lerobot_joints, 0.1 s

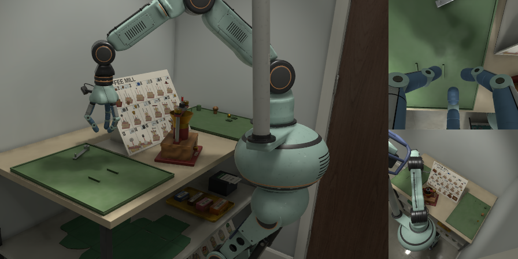R joints -47 39 83 -7 53 167, 385 420 147, 0 0 -100, -45 -90 0, 30, tips 0 -28 146, 18 11 146, -18 11 145. Torso joints 287. Base. Camera -533 1267 563, 52 -79 -32, -82 -56 6
{"j1.pos": -46.7, "j2.pos": 38.9, "j3.pos": 83.3, "j4.pos": -6.8, "j5.pos": 53.1, "j6.pos": 167.1, "grip.pos": 21, "thumb_x.pos": 0.0, "thumb_y.pos": -27.7, "thumb_z.pos": 145.6, "index_x.pos": 17.9, "index_y.pos": 10.7, "index_z.pos": 145.6, "middle_x.pos": -18.3, "middle_y.pos": 10.6, "middle_z.pos": 145.4, "t1.pos": 287.3, "forward.pos": 0.0, "left.pos": 0.0, "turn_left.pos": 0.0}

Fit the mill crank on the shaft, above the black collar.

{"j1.pos": -43.5, "j2.pos": 44.2, "j3.pos": 75.6, "j4.pos": -7.1, "j5.pos": 55.4, "j6.pos": 166.8, "grip.pos": 13, "thumb_x.pos": 0.0, "thumb_y.pos": -20.0, "thumb_z.pos": 143.8, "index_x.pos": 10.5, "index_y.pos": 6.1, "index_z.pos": 142.4, "middle_x.pos": -10.8, "middle_y.pos": 6.4, "middle_z.pos": 142.1, "t1.pos": 287.3, "forward.pos": 0.0, "left.pos": -0.1, "turn_left.pos": 0.0}
